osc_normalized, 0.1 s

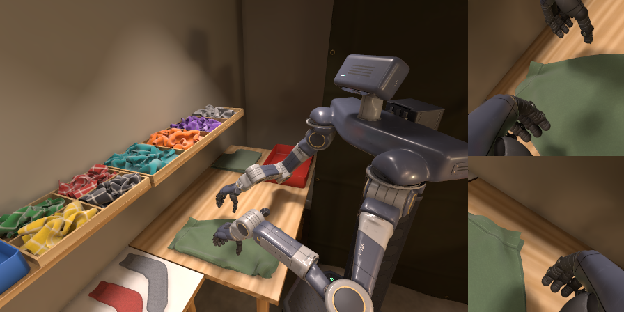R 506 -182 102, 13 1 -99, 81 -58 10, 60, tips 15 10 124, 21 84 125, 4 84 126, -13 85 122, -28 87 109. L 509 39 99, 3 -4 -100, -59 81 -5, 58, tips 15 -10 124, 21 -83 125, 4 -83 126, -13 -84 122, -28 -86 109. Base. Camera 525 676 801, -7 -89 -46, -99 11 -6

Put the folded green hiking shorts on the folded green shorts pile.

[-0.044, 0.022, -0.044, 0.020, -0.002, -0.082, -0.26, 0.000, 0.000, 0.000, 0.000, 0.000, 0.000, 0.000, 0.000, 0.000, 0.000, 0.000, 0.000, 0.000, 0.000, 0.000, 0.048, -0.018, -0.038, 0.002, 0.003, -0.032, -0.21, 0.000, 0.000, 0.000, 0.000, 0.000, 0.000, 0.000, 0.000, 0.000, 0.000, 0.000, 0.000, 0.000, 0.000, 0.000, 0.000, 0.000, 0.000]
